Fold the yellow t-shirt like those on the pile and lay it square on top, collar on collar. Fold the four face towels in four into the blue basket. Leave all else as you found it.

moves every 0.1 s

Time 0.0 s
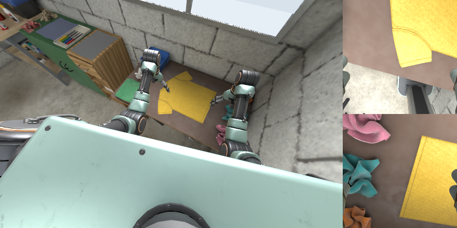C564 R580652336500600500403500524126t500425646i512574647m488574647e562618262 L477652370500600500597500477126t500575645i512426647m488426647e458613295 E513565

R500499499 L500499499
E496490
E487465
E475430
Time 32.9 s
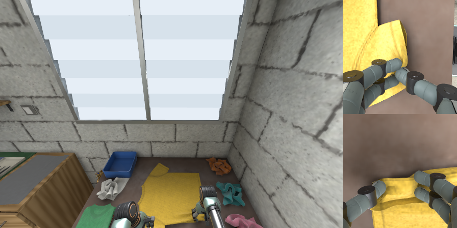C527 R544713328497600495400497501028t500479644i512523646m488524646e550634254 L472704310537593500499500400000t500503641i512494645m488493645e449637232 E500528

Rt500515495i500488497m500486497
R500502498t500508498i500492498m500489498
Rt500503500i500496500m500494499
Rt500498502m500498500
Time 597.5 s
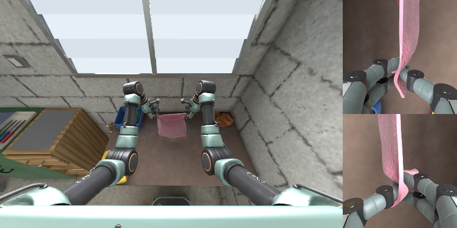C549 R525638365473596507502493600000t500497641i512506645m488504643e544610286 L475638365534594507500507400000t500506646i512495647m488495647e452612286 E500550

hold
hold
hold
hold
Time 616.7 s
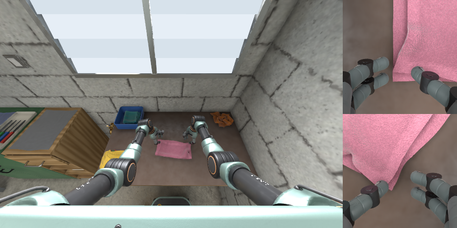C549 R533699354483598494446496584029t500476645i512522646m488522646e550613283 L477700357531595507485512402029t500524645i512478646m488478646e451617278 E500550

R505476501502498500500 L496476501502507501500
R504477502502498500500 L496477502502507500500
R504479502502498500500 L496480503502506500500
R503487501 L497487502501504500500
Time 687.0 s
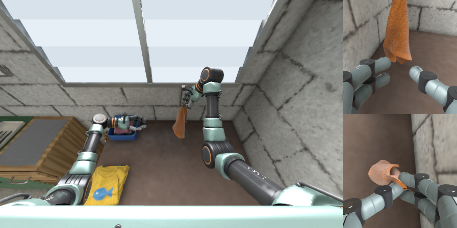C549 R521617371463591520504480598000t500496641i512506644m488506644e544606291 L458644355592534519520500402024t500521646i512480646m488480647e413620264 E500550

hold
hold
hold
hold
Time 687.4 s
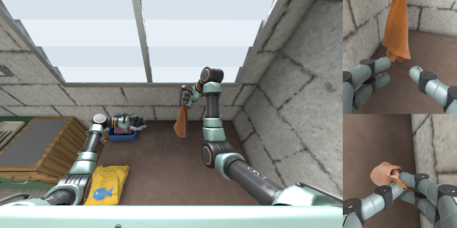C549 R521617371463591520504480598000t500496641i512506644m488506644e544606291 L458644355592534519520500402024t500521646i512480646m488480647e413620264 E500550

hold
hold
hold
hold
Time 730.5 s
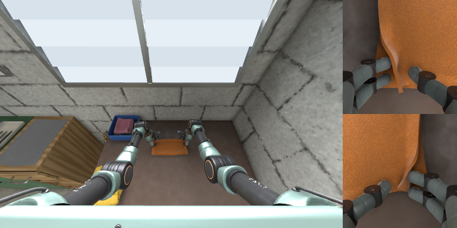C549 R525704354480598500500500600021t500480645i512519647m488518646e547615280 L469704353527596503500503400021t500519645i512481646m488481647e448619277 E500550

R500499509502501499500 L500499510502500500500
R500499513503501499500 L500499514502500500500
R500500513503500499500 L500500513502500500500
R500500512503500498500 L500500513
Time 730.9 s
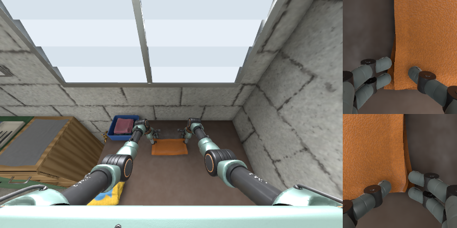C549 R525704359481598504501496600021t500480645i512519647m488518646e547612285 L469704359527596506500506400021t500519645i512481646m488481647e448615282 E500550

R501497511504500498500t500496500i500504500m500505500 L499497512502500500500t500505500i500496500m500496500
R502486509503497499500 L498485510503504500500
R504474505502493499500m500504500 L497474505503509500500i500496500
R505467503502491499500 L497468503504512501500
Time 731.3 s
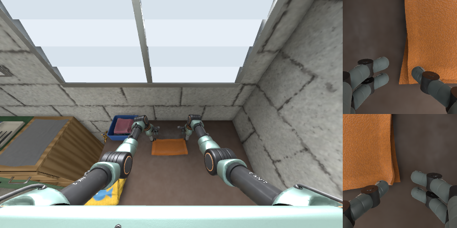C549 R527698363483598507495492600029t500477646i512523647m488523647e547611286 L469698363528596507492510401029t500524645i512478646m488478647e447614284 E500550

R504469502502491500500 L498469502503511501500
R503480501501494500500 L499480501502507501500
hold
hold
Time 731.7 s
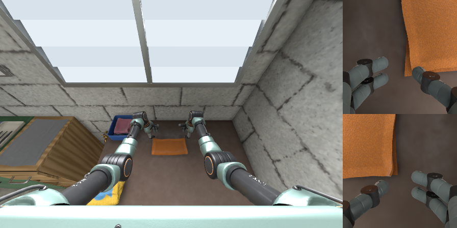C549 R527691364482598507488491599029t500476646i512523647m488523647e546613283 L468691364527596507484512402030t500524645i512477646m488477647e447615283 E500550

R500499500
hold
hold
L500498498
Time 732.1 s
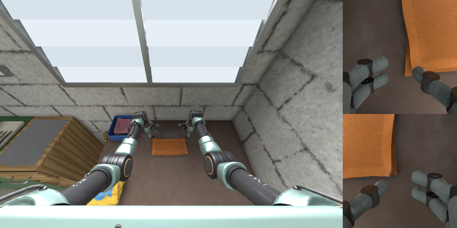C549 R528691364483598507488491599030t500476646i512523647m488523647e547613283 L468691364527596507484512402030t500524645i512477646m488477647e447615282 E500550

L500498498
hold
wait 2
B500499500
B500493500
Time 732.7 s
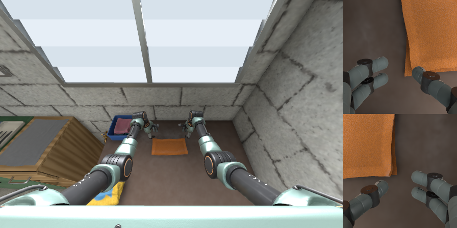C549 R528691364483598507488491599030t500476646i512523647m488523647e547613283 L468691364527596507484512402030t500524645i512477646m488477647e447615282 E500550

B499480500
L502499498500500500500 B497465501
L506498498 B496453501
B496444501
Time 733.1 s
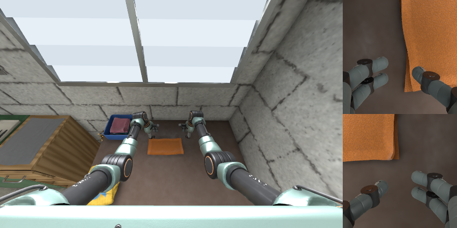C549 R529691364483598507488491599030t500476646i512523647m488523647e550613283 L470692364528596507484512402030t500524645i512477646m488477647e450615282 E500550

B496439500
B496435500
B496440501
B497446501
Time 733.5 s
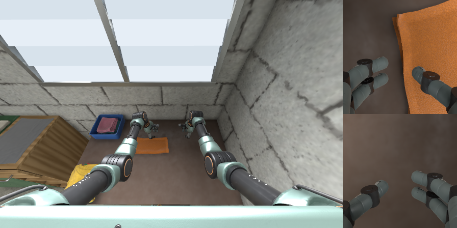C549 R527691364482598507488491599030t500476646i512523647m488523647e545613284 L467691364527596507484512402030t500524645i512477646m488477647e445615282 E500550

B497453501
B498465500
B498479500
hold
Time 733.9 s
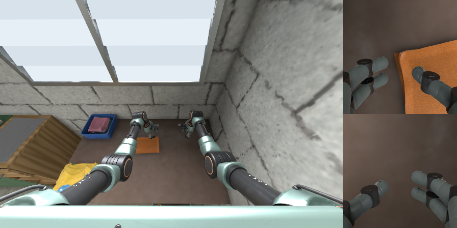C549 R526691364482598507488491599030t500476646i512523647m488523647e544613284 L467691364527596507484512402030t500524645i512477646m488477647e445615282 E500550

hold
hold
hold
hold
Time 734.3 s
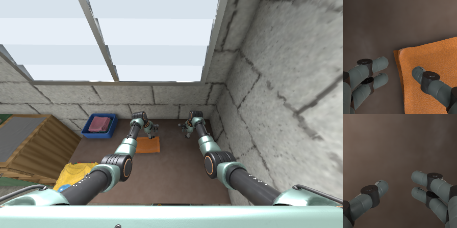C549 R528691364483598507488491599030t500476646i512523647m488523647e548613283 L469691364528596507484512402030t500524645i512477646m488477647e449615282 E500550

hold
hold
hold
hold
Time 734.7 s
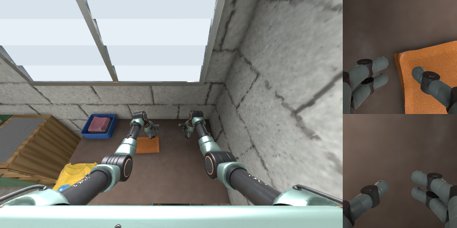C549 R527691364482598507488491599030t500476646i512523647m488523647e546613283 L468691364527596507484512402030t500524645i512477646m488477647e446615282 E500550

hold
R501491500501497500500 L489498497502507501500t500503500i500497500m500497500
R503483501502494500500 L480497495503513502500
R504479500502492499500 L476496494504516503500t500502500
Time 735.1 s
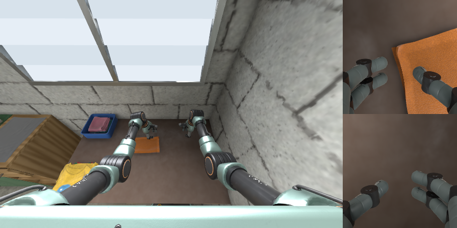C549 R528687365482598507483489598030t500476646i512523647m488523647e546614282 L463691363526596507472514405035t500527645i512475647m488475647e444617280 E500550

R503479500502492499500 L476496494504517503500
R502479500502492499500 L475497493503517503500
R502480501502492499500 L475497493503517503500
R503481500502492499500 L475497494503517503500
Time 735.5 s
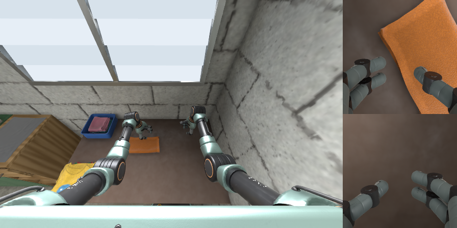C549 R529680365483598508472487595030t500476646i512523647m488523647e546614281 L454690361524597505452517414035t500527645i512474647m488474647e440618279 E500550

R504482500502492500500 L476498494503517503500
R504483499501492500500 L476498493503517503500
R503483499501492499500 L477499492503517502500
R503484498502492499500 L477499492503517502500
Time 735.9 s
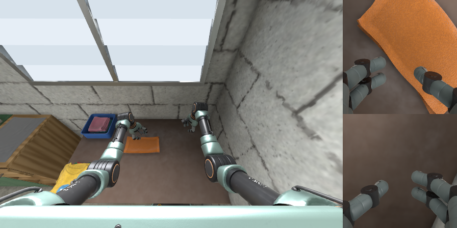C549 R530673366483598508461486591030t500476646i512523647m488523647e546615281 L443690359522598504431518429035t500527645i512474647m488474647e434618277 E500550

R503485498502492499500 L476500493503517502500
R504487498502492499500 L476500493503517503500
R504487498502492499500 L477501492502517503500
R504488497502492499500 L477502492502517502500
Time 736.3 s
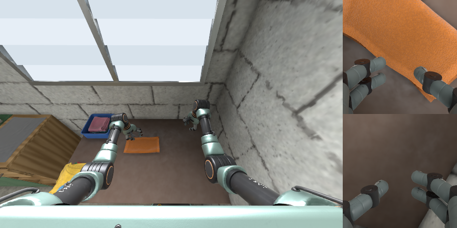C549 R532667365483598509451483586030t500476646i512523647m488523647e547615280 L434690356519598503416518449035t500527645i512474647m488474647e429619276 E500550

R504488497502492499500 L477502492502517502500
R503490496502492499500 L477503492503518502500
R503491496502492500500 L478503491503518502500
R504491496502492500500 L477503491502518503500
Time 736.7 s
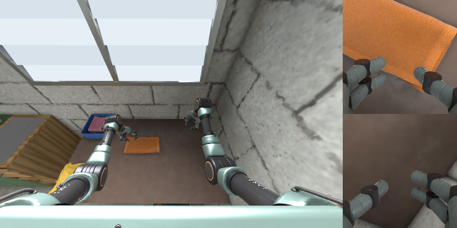C549 R533663364483598510441482579030t500476646i512523647m488523647e547616279 L424692353517599502405517473035t500527645i512474647m488474647e423618274 E500550

R504491496502492499500 L478503492502517503500
R504492495502492499500 L479503492502517502500
R503493495501493499500 L479503492501517501500
R503495496 L487501494501511501500
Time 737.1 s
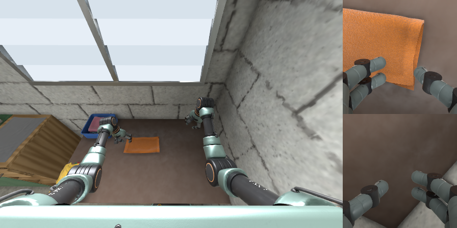C549 R534660363483598511433481571030t500476646i512523647m488523647e547617278 L415694350515599500401515497035t500527645i512474647m488474647e419618273 E500550

R501497498500498500500
hold
hold
L501499499
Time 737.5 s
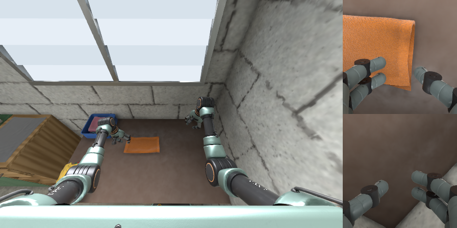C549 R535660363483598510431481570030t500476646i512523647m488523647e548617278 L413694350514599500401514501035t500527645i512474647m488474647e418618273 E500550

hold
R501499500
hold
hold
hold
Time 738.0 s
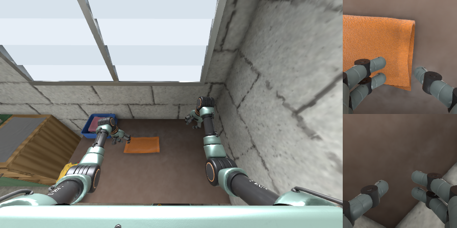C549 R535660363483598510431481570030t500476646i512523647m488523647e548617278 L413694350514599500401514501035t500527645i512474647m488474647e418618273 E500550

L502510499t500502500i500498500m500498500
L502521499
L502522499
L501516500500500500500
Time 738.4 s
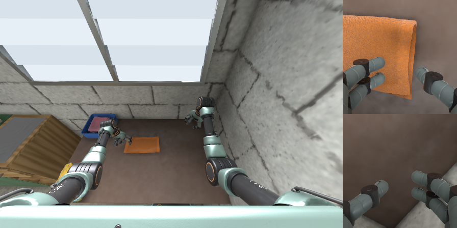C549 R535660363483598510431481570030t500476646i512523647m488523647e548617278 L414701350514599500401514501039t500529645i512473647m488473647e420617276 E500550

L501514499
L501512499
L501507498
hold
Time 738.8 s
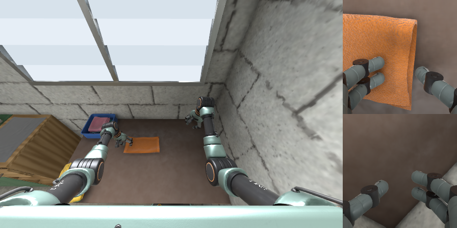C549 R535660363483598510431481570030t500476646i512523647m488523647e548617278 L414706350514599500401514501039t500529645i512472647m488473647e421615278 E500550

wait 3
R501499499
hold
L501498500
hold
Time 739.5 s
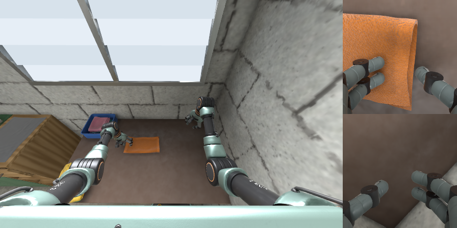C549 R535660363483598510431481570030t500476646i512523647m488523647e548617278 L414706350514599500401514501039t500529645i512472647m488473647e421615279 E500550

L501499499
L501499498
L501499498
L501500499
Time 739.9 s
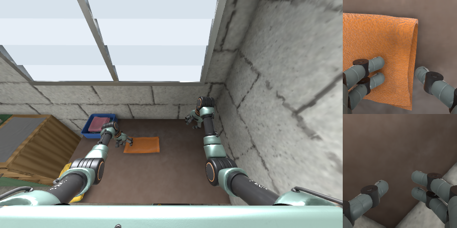C549 R535660363483598510431481570030t500476646i512523647m488523647e548617278 L414706350514599500401514501039t500529645i512472647m488473647e421615279 E500550

L501502498
L501502499
L501502499
hold
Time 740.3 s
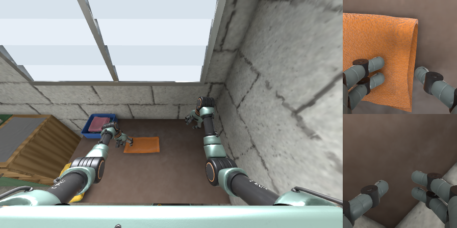C549 R535660363483598510431481570030t500476646i512523647m488523647e548617279 L414707350514599500401514501039t500528645i512472647m488472647e421615280 E500550

Lt500501501
L501502499
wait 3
L502502499t500497499i500503499m500503499
L503502499t500491498i500507498m500508498
L504501498500500498500t500483495i500514497m500514497
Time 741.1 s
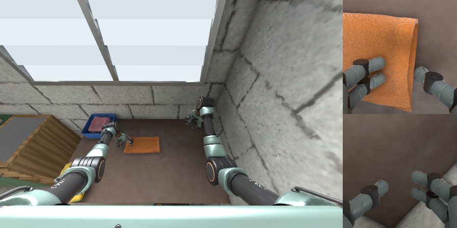C549 R535660363483598510431481570030t500476646i512523647m488523647e548617279 L414707351513599500401513501036t500527645i512474646m488474646e421615281 E500550

L505501498t500474490i500520494m500520494
L503499498500500498500t500473487i500523492m500523492
L502499498t500482492i500517494m500518494
L501500498500500499500t500493499i500510498m500510498
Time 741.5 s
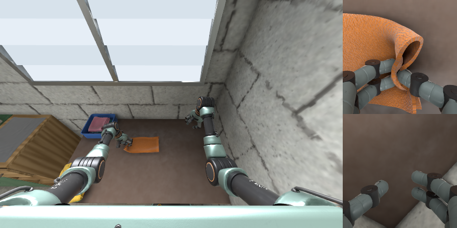C549 R535660363483598510431481570030t500476646i512523647m488523647e548617278 L416707350516599500401516501000t500505637i512489642m488489642e421615280 E500550

L502501499500500499500t500498502i500505500m500506500
L503501499500500498500t500500502i500504500m500504500
Lt500500502
L504502499t500501503i500503500m500503500
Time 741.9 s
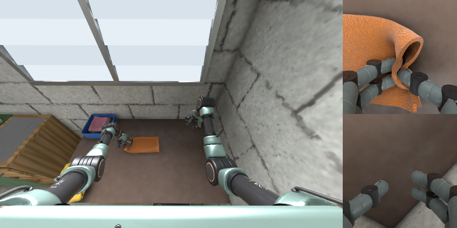C549 R535660363483598510431481570030t500476646i512523647m488523647e548617279 L416707351518598500402518500000t500506640i512489644m488490644e421614281 E500550

L505501499500500499500t500500501i500504499
L506501499500500498500t500496500i500505499m500505499
Lt500493498i500507498m500507498
L505501499t500489496i500509497m500510496
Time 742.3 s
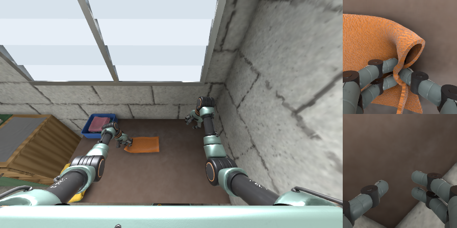C549 R535660363483598510431481570030t500476646i512523647m488523647e548617279 L417707350519598500402519500000t500508642i512491644m488491645e421614281 E500550

L506501499500501498500t500486494i500512495m500513495
L506501499t500483491i500515493m500516493
L505500499500500499500t500480489i500517492m500518492
Lt500478487i500518491m500519490
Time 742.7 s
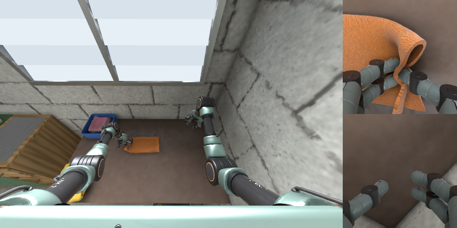C549 R535660363483598510431481570030t500476646i512523647m488523647e548617279 L417707350521598500402521501000t500507642i512492644m488492645e421614281 E500550

L504501499i500519491m500520490
Lt500478486
hold
Li500519490
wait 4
L503496499500500501500
L505492499500500502500
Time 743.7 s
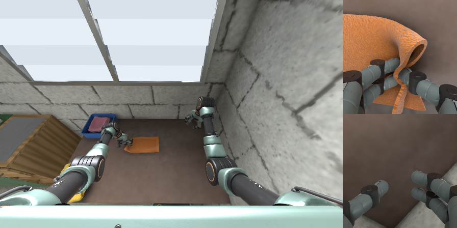C549 R535660363483598510431481570030t500476646i512523647m488523647e548617279 L417707350520598500402520501000t500506642i512493644m488492645e421614280 E500550

L507490499500500502500
L506488498500500502500t500478486
L505485499501500503500
L505484498500500503500
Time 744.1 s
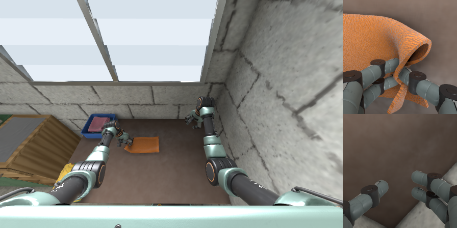C549 R535660363483598510431481570030t500476646i512523647m488523647e548617278 L419702350517599500401517501000t500506642i512493644m488492645e422617275 E500550

L506484499500500504500
L506485499500500504500
L504490499
hold
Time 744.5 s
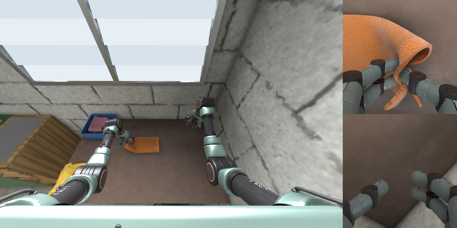C549 R535660363483598510431481570030t500476646i512523647m488523647e548617278 L421697350512599500401512501000t500506642i512493644m488492645e424619273 E500550

hold
hold
hold
hold
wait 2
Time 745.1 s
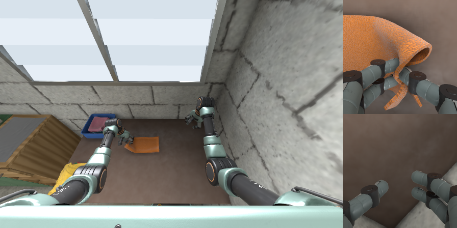C549 R535660363483598510431481570030t500476646i512523647m488523647e548617278 L421697350512599500401512501000t500506642i512493644m488492645e424619273 E500550

L509493499500500503500
L517487500500500507500
L522484500500500509500
L523484499500500509500
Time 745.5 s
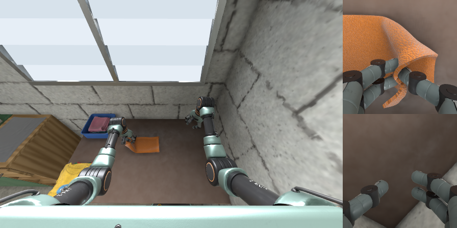C549 R535660363483598510431481570030t500476646i512523647m488523647e548617278 L426693350505600500400505501000t500506642i512494644m488492645e429621271 E500550

L524490499
L524496499
L525499500
L524500500
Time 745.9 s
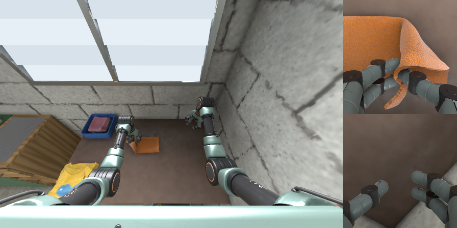C549 R535660363483598510431481570030t500476646i512523647m488523647e548617278 L436691350500600500400500501000t500506642i512494644m488492645e437622271 E500550

L524499500
L526499500
L525502500
L523505499499500500500
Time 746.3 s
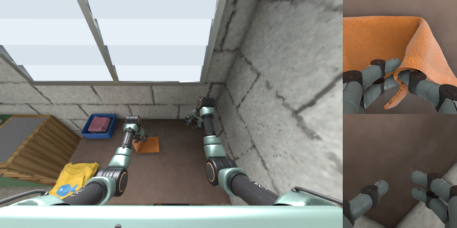C549 R535660363483598510431481570030t500476646i512523647m488523647e548617278 L446691351500600500400500501000t500506642i512494644m488492645e444622271 E500550

L522506499498500500500
L522505500
L522505500499500500500
L522506500499500500500
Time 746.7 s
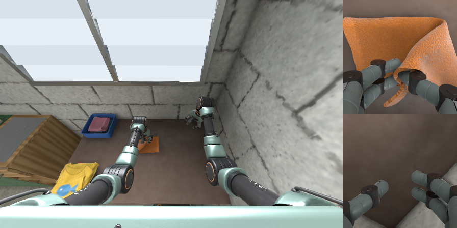C549 R535660363483598510431481570030t500476646i512523647m488523647e548617278 L455694351500600498400500501000t500506642i512494644m488492645e450620274 E500550

L518507499499500499500
L515508499
L512508499500500498500
L511508499500500497500
